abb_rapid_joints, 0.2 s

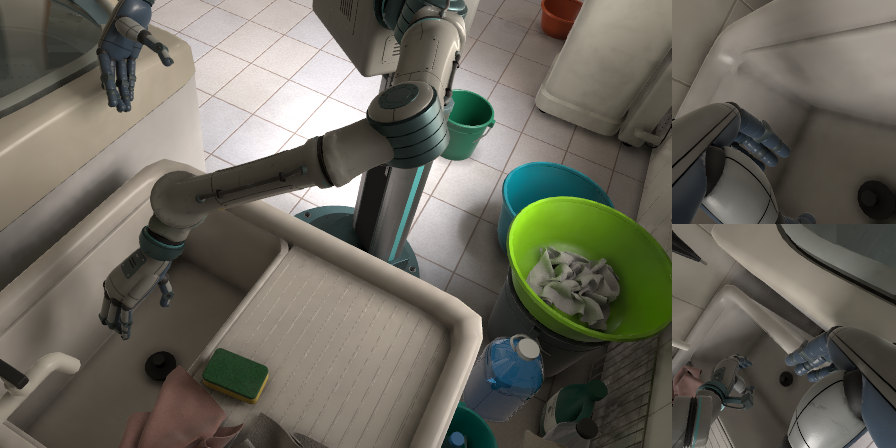R joints 141 14 38 103 16 -17 57, 533 120 1012, -17 92 -34, 77 -10 -63, 93, tips 15 -10 122, 21 103 119, 4 105 123, -13 105 119, -28 101 98. L joints 101 57 53 86 45 51 -138, 627 371 764, -5 18 -98, -99 -15 3, 56, tips 15 -12 122, 21 -83 123, 4 -83 123, -13 -84 119, -28 -85 106. Torso joints 740. Camera 603 864 1566, -34 -53 -78, -90 42 11
T_ROB_R: MoveAbsJ [140.9,14.4,37.7,103.4,16.1,-16.7,56.6], vmax, fine, tool0;
T_ROB_R: g_MoveTo 93.1;
T_ROB_R: Set_thumb [14.8,-9.7,122.0];
T_ROB_R: Set_index [21.3,103.4,119.1];
T_ROB_R: Set_middle [3.9,105.1,122.9];
T_ROB_R: Set_ring [-12.6,105.4,119.5];
T_ROB_R: Set_little [-28.4,101.5,98.4];
T_ROB_L: MoveAbsJ [101.0,57.1,52.6,86.5,44.8,50.9,-138.0], vmax, fine, tool0;
T_ROB_L: g_MoveTo 56.4;
T_ROB_L: Set_thumb [15.2,-11.7,121.7];
T_ROB_L: Set_index [20.9,-82.7,122.8];
T_ROB_L: Set_middle [3.5,-83.4,123.1];
T_ROB_L: Set_ring [-12.6,-83.6,119.5];
T_ROB_L: Set_little [-27.9,-85.0,105.6];
Set_torso [740.5];

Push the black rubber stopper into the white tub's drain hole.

T_ROB_R: MoveAbsJ [140.9,14.4,37.6,103.4,16.1,-16.7,56.6], vmax, fine, tool0;
T_ROB_L: MoveAbsJ [108.6,58.6,51.9,90.7,47.7,57.4,-143.6], vmax, fine, tool0;
T_ROB_L: g_MoveTo 56.5;
T_ROB_L: Set_thumb [15.2,-10.9,122.6];
T_ROB_L: Set_index [20.9,-83.3,123.1];
T_ROB_L: Set_middle [3.6,-83.5,122.2];
T_ROB_L: Set_ring [-12.5,-83.2,119.2];
T_ROB_L: Set_little [-28.2,-84.5,105.9];
